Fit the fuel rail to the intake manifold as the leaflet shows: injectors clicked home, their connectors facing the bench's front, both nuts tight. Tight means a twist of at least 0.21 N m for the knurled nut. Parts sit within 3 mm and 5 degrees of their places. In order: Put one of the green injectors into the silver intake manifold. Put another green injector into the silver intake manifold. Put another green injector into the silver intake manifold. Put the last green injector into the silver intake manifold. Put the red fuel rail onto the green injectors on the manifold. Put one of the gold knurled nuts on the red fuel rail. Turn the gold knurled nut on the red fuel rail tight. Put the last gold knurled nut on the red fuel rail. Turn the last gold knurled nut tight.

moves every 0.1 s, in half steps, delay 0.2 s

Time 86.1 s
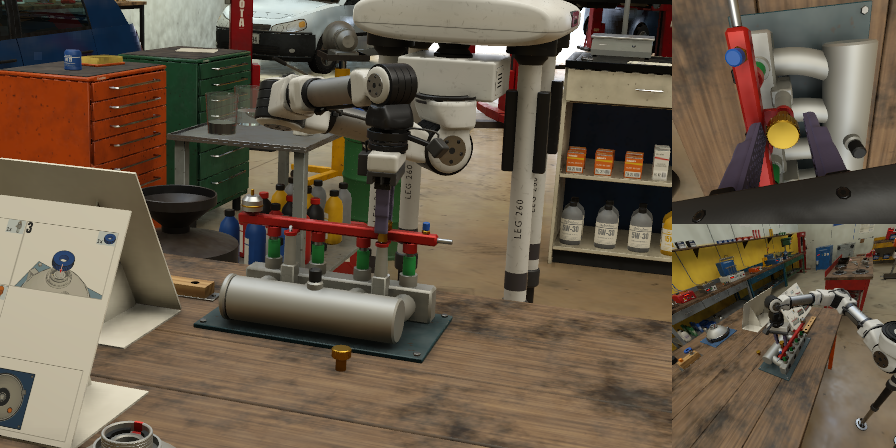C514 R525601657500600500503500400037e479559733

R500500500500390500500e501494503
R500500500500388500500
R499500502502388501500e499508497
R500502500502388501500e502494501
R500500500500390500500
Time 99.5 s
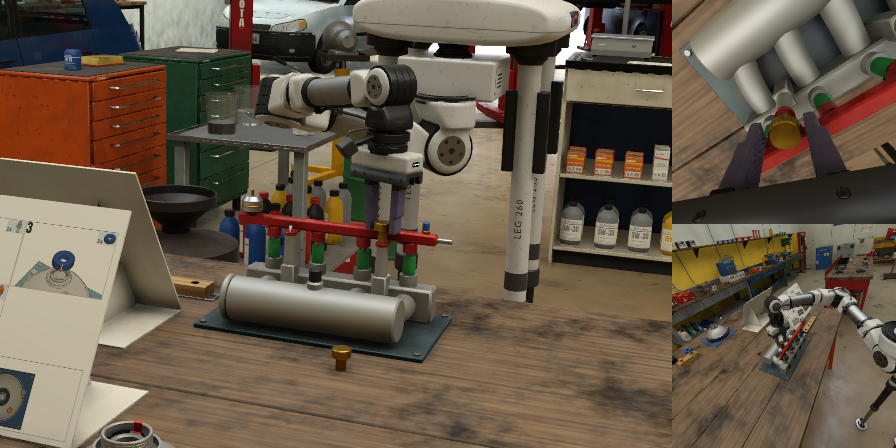C514 R525601657500600500411500546037e479559733

R500500500500388500500
R500500500500388500500e500502500
R498500499500396500500e502494501
R500498500500434500500
hold
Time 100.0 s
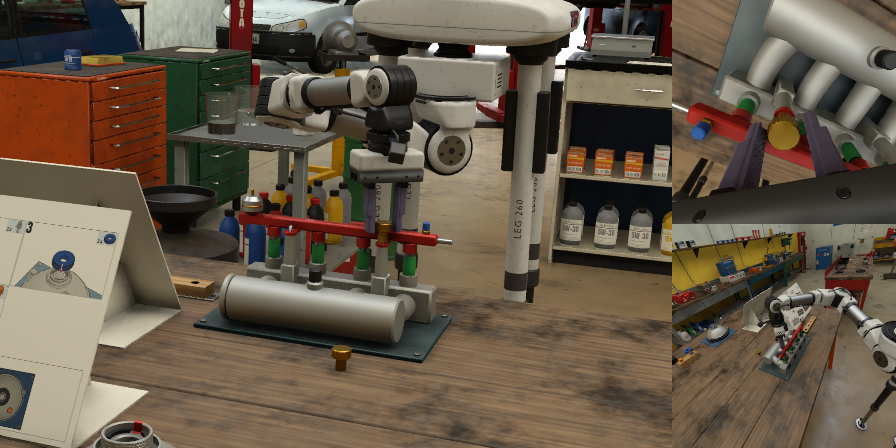C514 R524601657500600500410499456037e479559733

R500502500
R500500500500500500463
R500500500
hold
hold
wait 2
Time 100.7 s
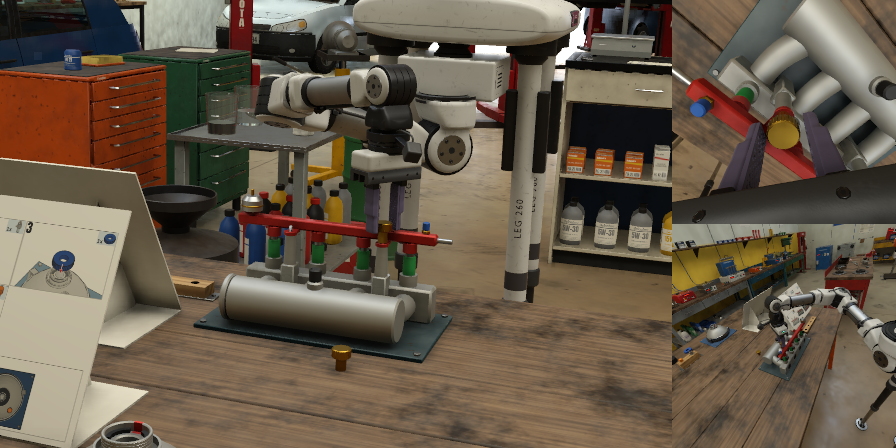C514 R525601657500600500421500439030e479559733

hold
hold
R498500499500542500500
R498500499500582500500
R498500499500598500500
R500500500500600500500
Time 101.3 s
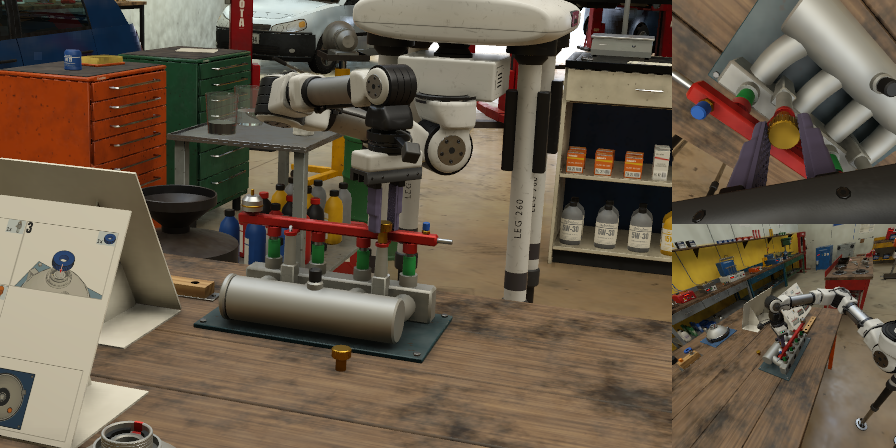C514 R525601657500600500410500456027e479557734

R500500500500600500500
R500500500500600500500
R500500500500598500500e502496501
R500500500500598500500e499506497
R500500500500598500500e502496501
